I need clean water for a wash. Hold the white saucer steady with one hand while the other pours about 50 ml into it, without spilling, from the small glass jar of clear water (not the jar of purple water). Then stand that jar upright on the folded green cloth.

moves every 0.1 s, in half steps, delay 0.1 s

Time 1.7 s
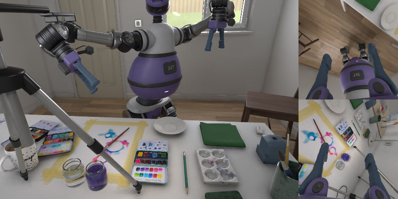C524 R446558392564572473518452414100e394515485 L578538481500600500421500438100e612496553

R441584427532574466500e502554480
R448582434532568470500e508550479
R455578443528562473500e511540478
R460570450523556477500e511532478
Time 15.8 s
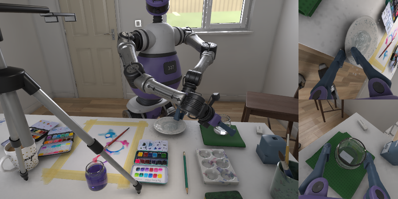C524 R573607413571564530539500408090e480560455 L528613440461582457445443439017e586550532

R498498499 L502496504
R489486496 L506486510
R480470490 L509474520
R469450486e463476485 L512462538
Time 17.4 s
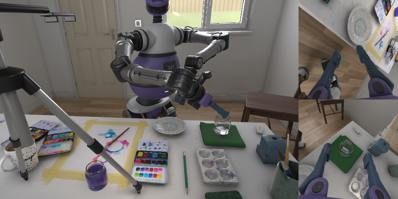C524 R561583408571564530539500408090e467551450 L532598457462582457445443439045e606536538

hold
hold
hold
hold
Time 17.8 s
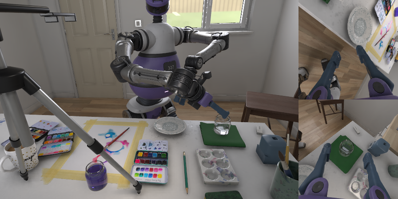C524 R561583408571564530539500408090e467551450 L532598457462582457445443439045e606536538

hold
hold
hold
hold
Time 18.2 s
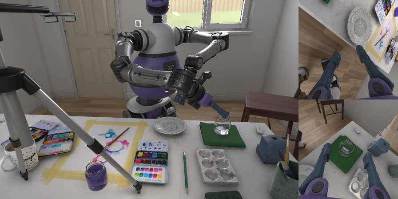C524 R561583408571564530539500408090e467551450 L532598457462582457445443439045e606536538

hold
hold
hold
hold
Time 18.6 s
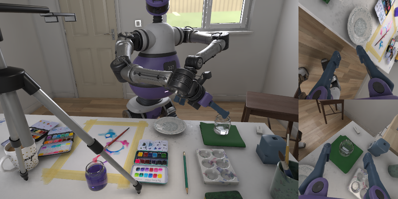C524 R561583408571564530539500408090e467551450 L532598457462582457445443439045e606536538

hold
hold
hold
hold
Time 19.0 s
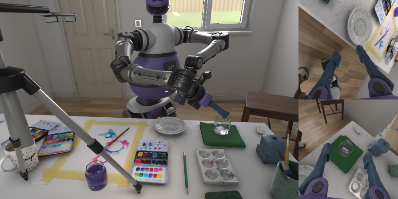C524 R561583408571564530539500408090e467551450 L532598457462582457445443439045e606536538

hold
hold
hold
hold
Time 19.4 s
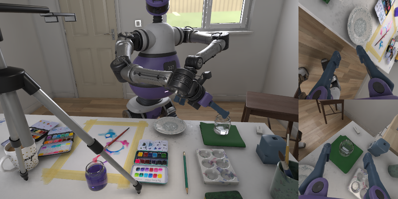C524 R561583408571564530539500408090e467551450 L532598457462582457445443439045e606536538

done
